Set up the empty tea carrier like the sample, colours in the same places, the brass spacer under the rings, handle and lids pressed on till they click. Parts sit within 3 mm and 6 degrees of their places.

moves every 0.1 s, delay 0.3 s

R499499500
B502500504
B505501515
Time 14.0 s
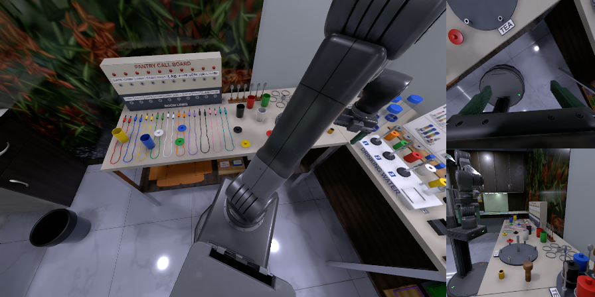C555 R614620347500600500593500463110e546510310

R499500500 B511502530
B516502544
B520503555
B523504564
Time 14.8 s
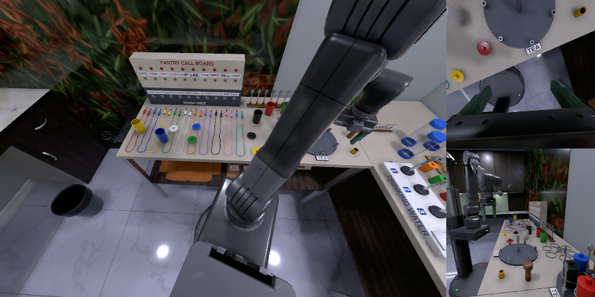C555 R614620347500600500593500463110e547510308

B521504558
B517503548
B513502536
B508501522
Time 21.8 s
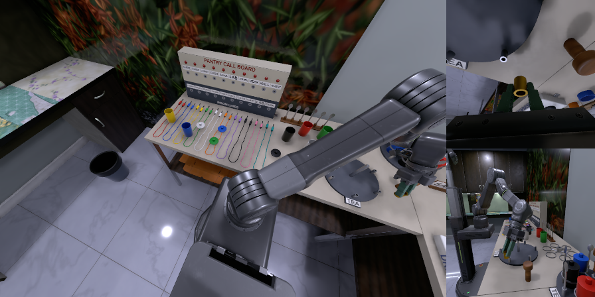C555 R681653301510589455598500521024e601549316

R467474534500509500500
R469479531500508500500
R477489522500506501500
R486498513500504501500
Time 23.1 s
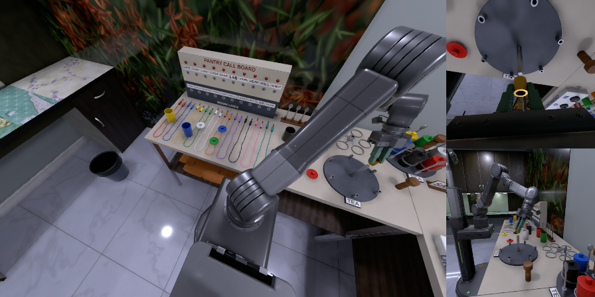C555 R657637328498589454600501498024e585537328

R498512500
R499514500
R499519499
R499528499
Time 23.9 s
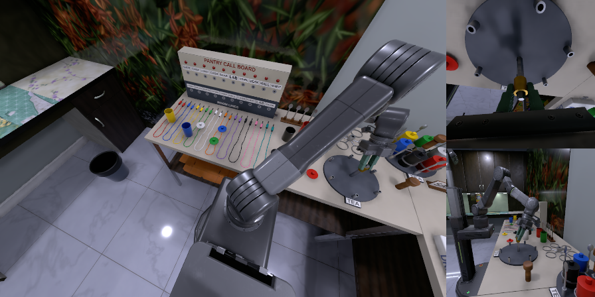C555 R657653327498588453600501497024e590544331

R499513499
R499506499
hold
hold
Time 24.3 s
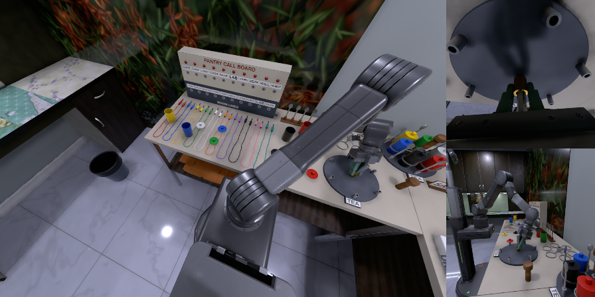C555 R657667327498588453600501498024e595551334

R499500500
R499500500501500500516
hold
hold
hold
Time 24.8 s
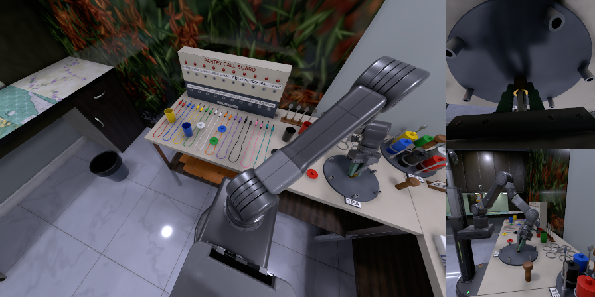C555 R657668328498588453600500497024e595552334

hold
hold
hold
R499488499
R499475499
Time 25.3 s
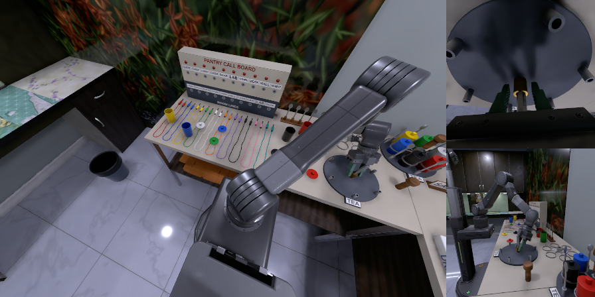C555 R657668328498589454600500498040e595552334

R498461500
R498452500
R499450500
R500455500
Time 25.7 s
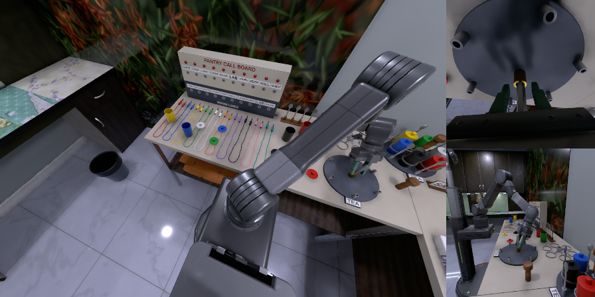C555 R657661327498589454600500497040e593549333

R502467506502502500500
R506480515506504500510
R512494529510506499500
R518504541514508499500
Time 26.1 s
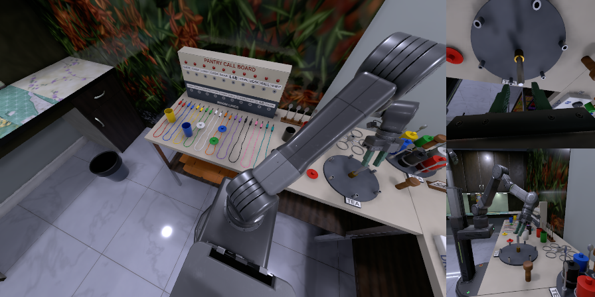C555 R657641328499589455600500497040e587539329

R520509547516509498500
R521511549517510497500
R521512549517510496500
R522512549517510496500
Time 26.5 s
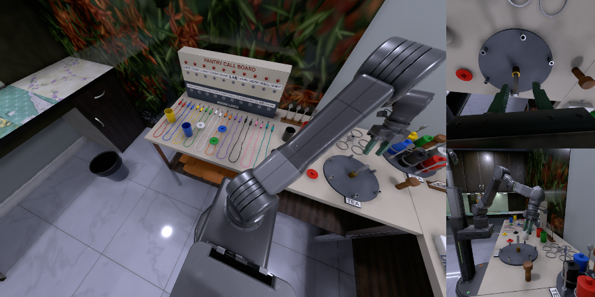C555 R663640342496595470599501487050e588541330

R523512549517510495500
R523511549517510494500
R522510548517509494500
R521509545516509494500
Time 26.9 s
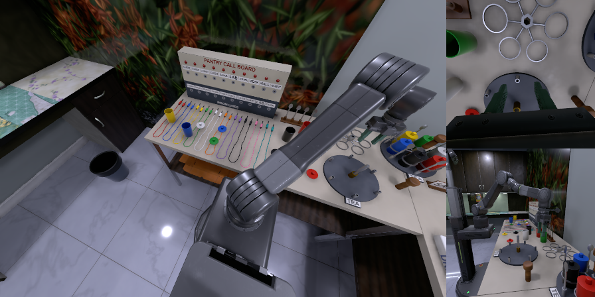C555 R673645364498600495596500473050e594550334

R517508535512507495500
R512505523508505496500
R505501511505503497500
hold
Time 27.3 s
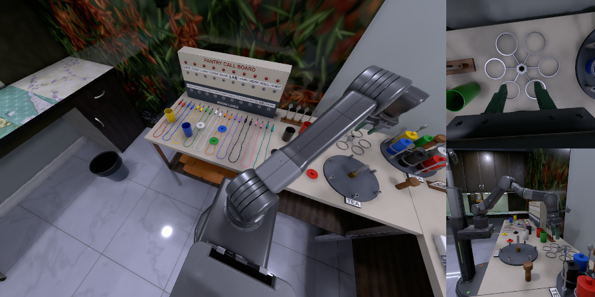C555 R683650384507598517592501460050e598560339

R499499500
hold
R499501499
R499511499
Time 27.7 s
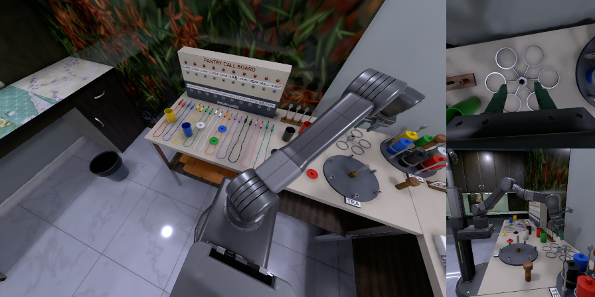C555 R685651388511597523590500457050e598562340

R499523499
R499533499
R499536499
R499532499
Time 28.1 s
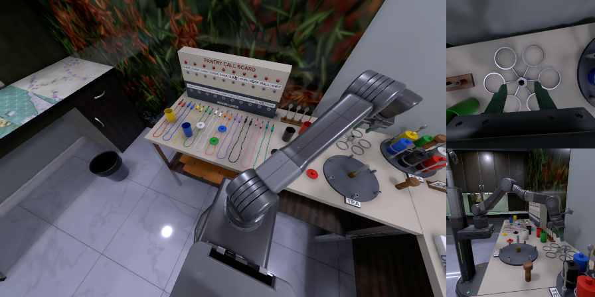C555 R685655388511597523590500457050e599563340

R499523499
R499511499
hold
hold
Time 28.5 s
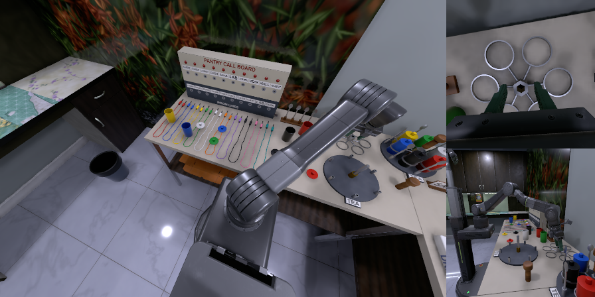C555 R685669388511597523590500457050e602571342

R499498500500500500467
hold
hold
hold
hold
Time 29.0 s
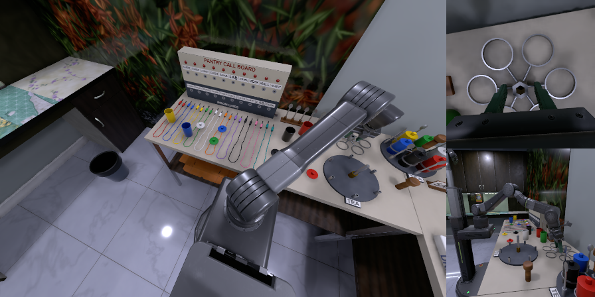C555 R686671388511597523590500457050e602572343

hold
hold
hold
hold
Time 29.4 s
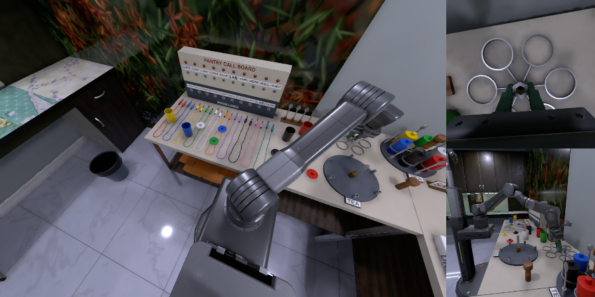C555 R686671388511597523590500457026e602572343

hold
R499490499
R498479499
R498465498500499500500
R496457495
R495454490500499500500
R492457485
R489463480500499500500
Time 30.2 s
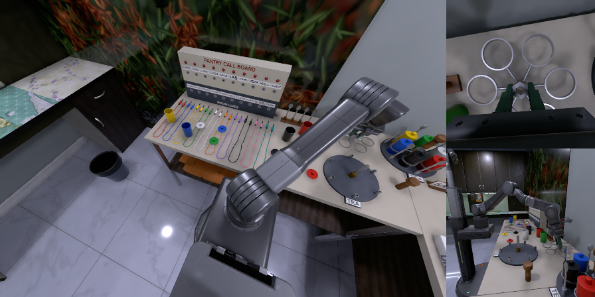C555 R685663387510597523590500457026e601568341

R488469476
R486475471500499500500
R483480468500499500500
R481485462500499500500
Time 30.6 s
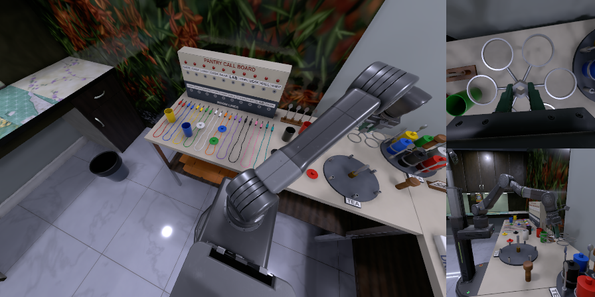C555 R683647383510597523591500458026e596555336

R479489458500499500500
R477494455500499500500
R476497454500499500500
R476498453500499500500
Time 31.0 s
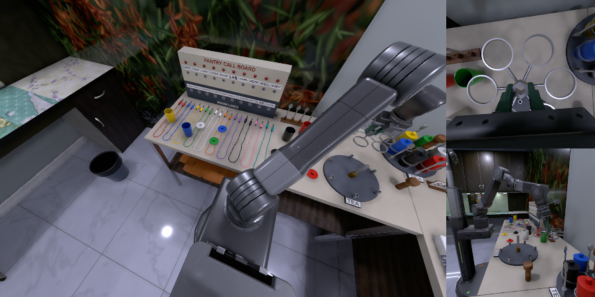C555 R676637368510597523592500460026e590541327

R477498453499498500500
R478499455
R480499460500499500500
R484498470
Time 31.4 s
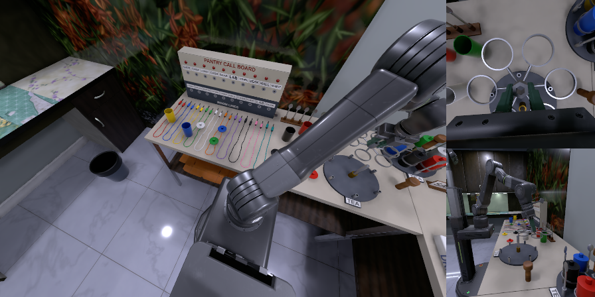C555 R666636348510597524592500461026e583530316

R489498480
R494499490
hold
hold
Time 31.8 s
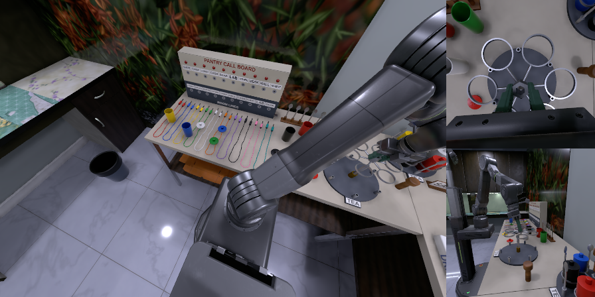C555 R659636333509597524593500463026e578524308

hold
R499507500
R499515501
R499516501
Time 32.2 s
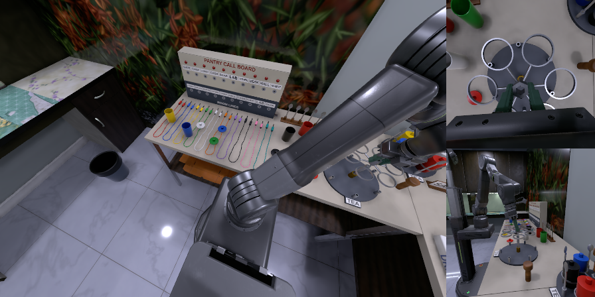C555 R657636329509597523593500463026e577523307

R499513500
R499511499
R499513500
R499516500
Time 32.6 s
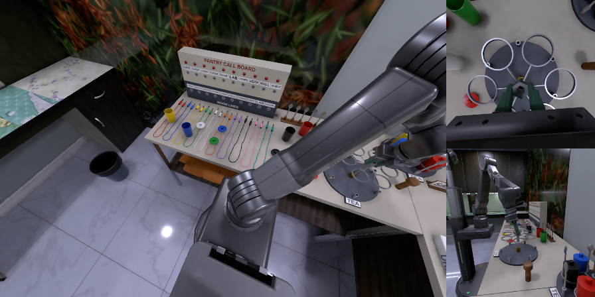C555 R657642329509597523593500463026e580525308

R499521500
R499527500
R499530500
R499523500
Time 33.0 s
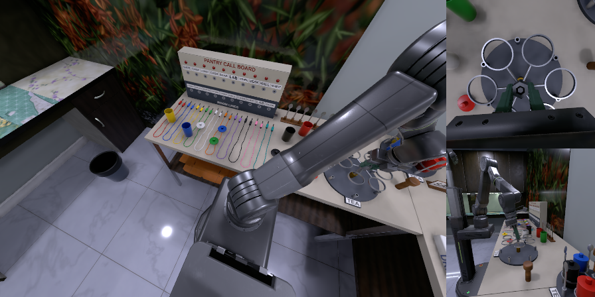C555 R657649329509597523593500463026e583528309

R499514500
R499505500
hold
R499500500
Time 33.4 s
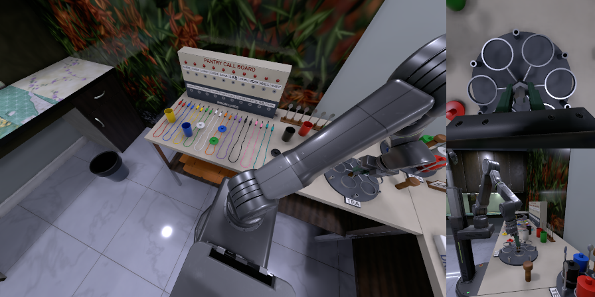C555 R657660329509597523593500463026e589533311

hold
R499499500
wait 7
R499499500500500500515
hold
hold
hold
hold
hold
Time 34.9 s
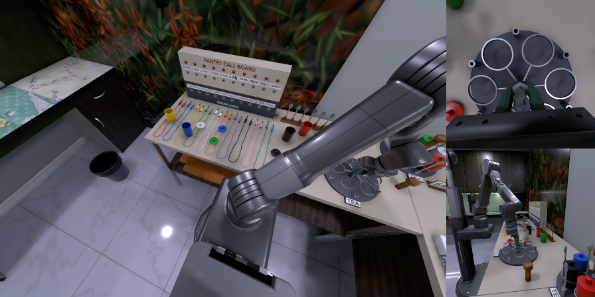C555 R657661329509597523593500463036e590534311

R499490499
R499478500
R499465500
R498458500
R497460500
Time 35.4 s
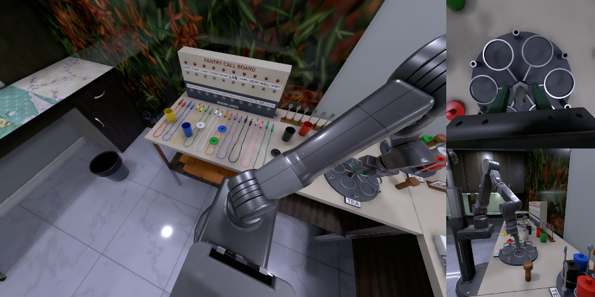C555 R657658329509597523593500463041e589534311

R494468502500500500535
R482478507
R468486513499500501500
R457494517
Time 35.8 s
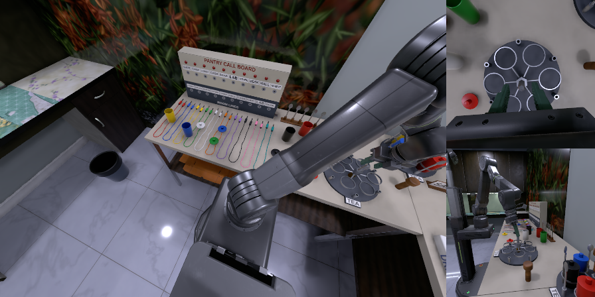C555 R657642329509597523593500463041e581526308

R451499519498500500500
R448500520
R448500521499499501500
R449501520499499501500
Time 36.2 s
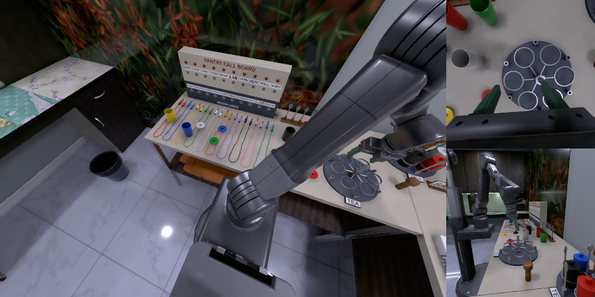C555 R642637335509597522593500463076e570519309

R449502520499500501500
R448501521499500501500
R449500521499500501500
R449501520499500501500
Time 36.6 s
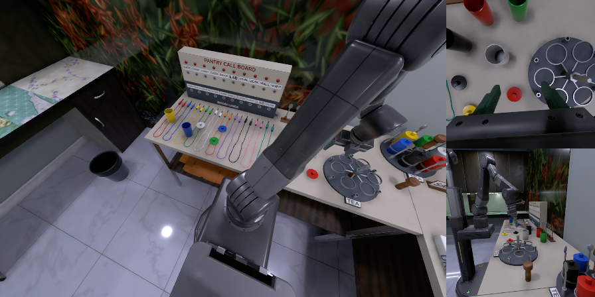C555 R620638344508598520593500463076e557514311

R448501520498500501500
R448501521
R449501521499500501500
R450501520
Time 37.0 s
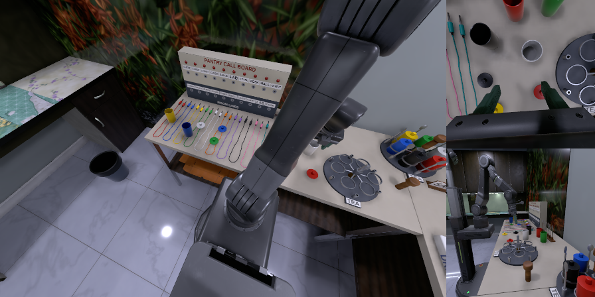C555 R598639353507598518593500463076e544510312

R449501520499500501500
R449501520499500501500
R449501521499499502500
R449501521499499502500
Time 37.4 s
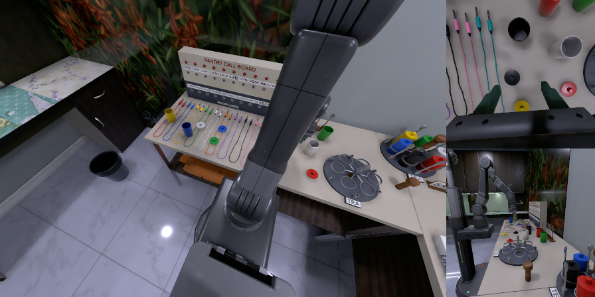C555 R576639362507599515593499463076e534508313

R449502521499500501500
R449502521499500501500
R449501521499500501500
R450501521499500501500
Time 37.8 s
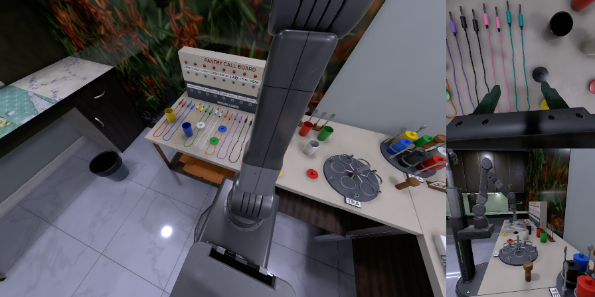C555 R554640371506599513593499463076e526508314

R450501521499500502500
R449501521499500502500
R449501521499500501500
R450502521498500501500
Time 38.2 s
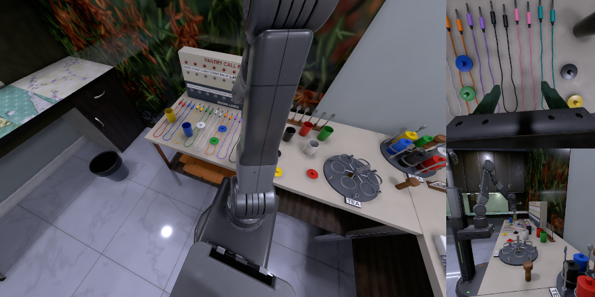C555 R532640380506599511593499463076e518509318

R450502521
R450501521499500502500
R450501521499500502500
R450501521
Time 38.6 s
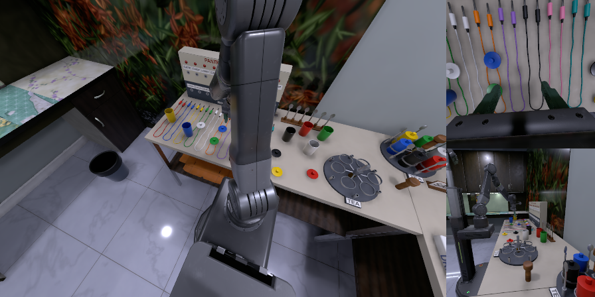C555 R510641389505599509593499463076e509511324

R449501521499500501500
R450501520498500501500
R451501520
R451501520499499502500
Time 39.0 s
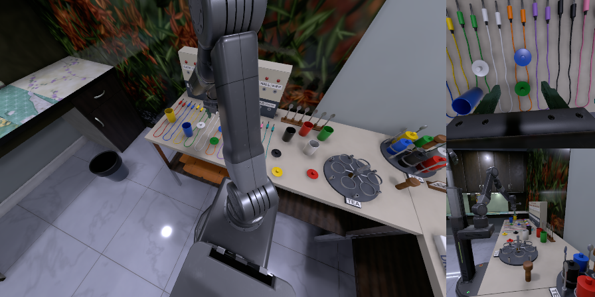C555 R491642397504600508593499463076e499516331

R450501520499499502500
R450501520499500501500
R450501520499500501500
R451500520499500501500
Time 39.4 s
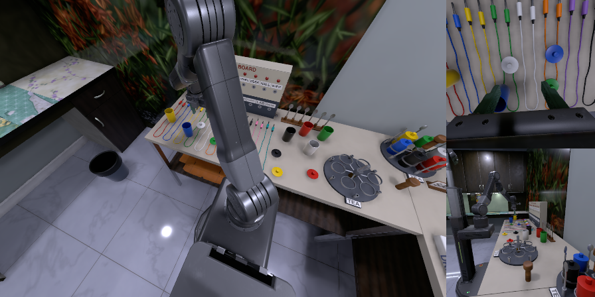C555 R466643408502600505593500463076e488522338

R451500520499500501500
R450501519499500501500
R451501519499500501500
R453501519499500501500
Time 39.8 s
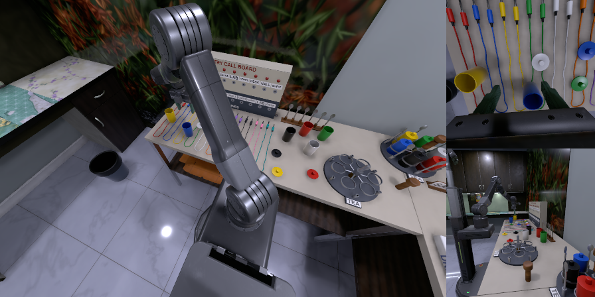C555 R444643417502600503593499463076e477531344

R457501517499500501500
R468500513
R479499508500500501500
R490499503
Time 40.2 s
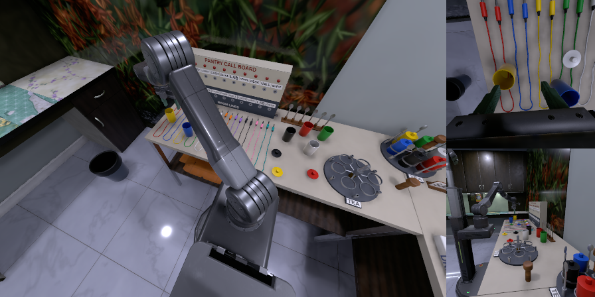C555 R423644425501600500593499463076e465545351

hold
hold
hold
hold
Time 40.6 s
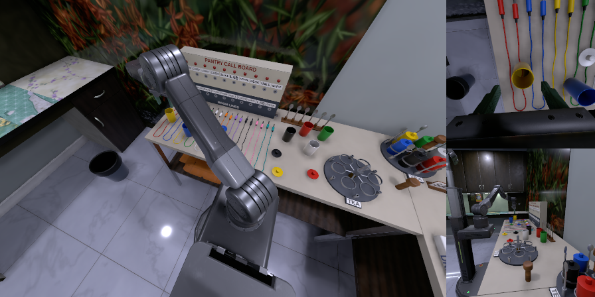C555 R415644429501600500593499463076e460553354

R502499499
hold
R502499499
hold
hold
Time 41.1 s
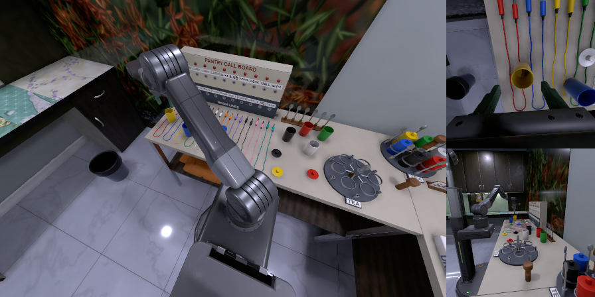C555 R415644429500600500593500463076e460553354

R502509498
R503520497
R503529498
R502532498
R501528498
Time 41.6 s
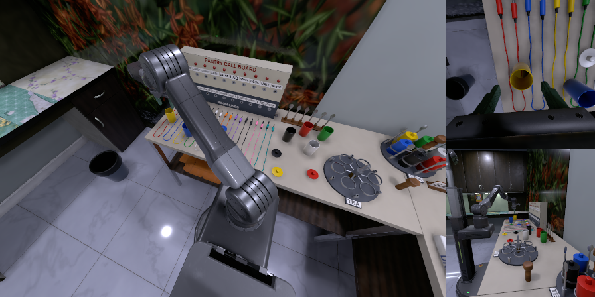C555 R415646428500600500593500463076e460553354

R500519499
R501508499
R501502499
hold
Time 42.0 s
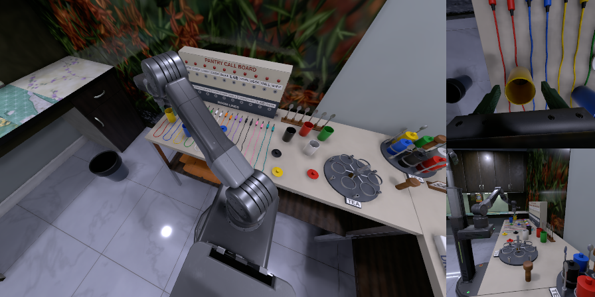C555 R416660428501600500593499463076e458558356

R500499499500500500468
hold
hold
R501499499
hold
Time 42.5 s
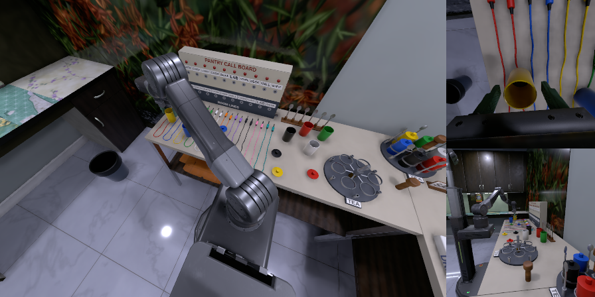C555 R416661428500600500593500463076e457559357

hold
hold
hold
R501489499
R503480498
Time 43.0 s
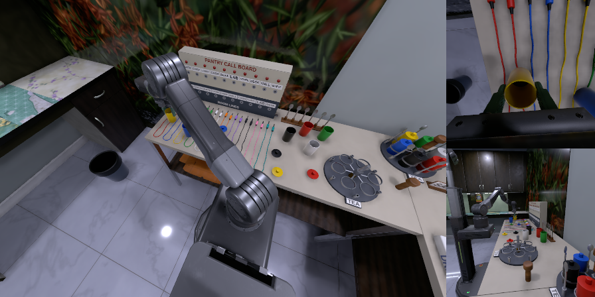C555 R416661428500600500593500463052e457559357

R514477494
R526480490
R539484487
R549490483
R553493481
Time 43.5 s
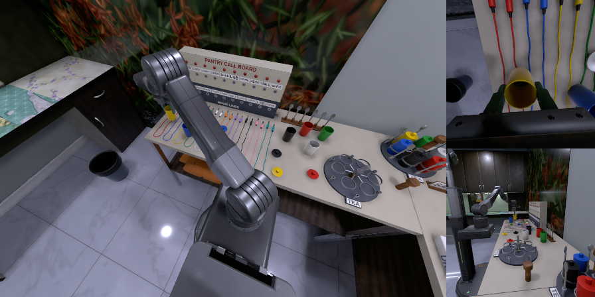C555 R419655427501600500593500463052e460554355

R553494481
R553494482
R554494482
R553494481
